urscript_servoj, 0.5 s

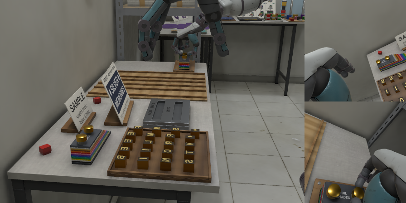R joints 99 87 -89 115 47 -55 66, 634 -529 65, 1 0 -100, 93 -36 0, 11, tips 23 35 133, 26 78 136, 9 54 81. L joints 61 95 -24 127 72 -70 50, 579 468 292, 0 0 -100, -98 -20 0, 119, tips 22 14 152, 30 -130 154, 6 -130 154. Torso joints 443. Base. Camera 545 1114 415, 14 -93 -34, -99 -15 0
servoj([1.7192, 1.5149, -1.5513, 2.0126, 0.8167, -0.9514, 1.1555]) # right
rq_move(232) # right
set_thumb([0.023, 0.035, 0.133]) # right
set_index([0.026, 0.078, 0.136]) # right
set_middle([0.009, 0.054, 0.081]) # right
servoj([1.0575, 1.6605, -0.4175, 2.2152, 1.2597, -1.2246, 0.8716]) # left
rq_move(0) # left
set_thumb([0.022, 0.014, 0.152]) # left
set_index([0.030, -0.130, 0.154]) # left
set_middle([0.006, -0.130, 0.154]) # left
set_torso([0.443])
set_base([0.000, 0.000, 0.0000])

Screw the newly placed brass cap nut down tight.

servoj([1.6956, 1.5452, -1.5204, 1.8802, 1.3598, -0.6455, 0.1816]) # right
rq_move(223) # right
set_thumb([0.024, 0.034, 0.133]) # right
set_index([0.025, 0.083, 0.136]) # right
set_middle([0.009, 0.054, 0.089]) # right
servoj([1.0574, 1.6579, -0.4162, 2.2147, 1.2583, -1.2277, 0.8712]) # left
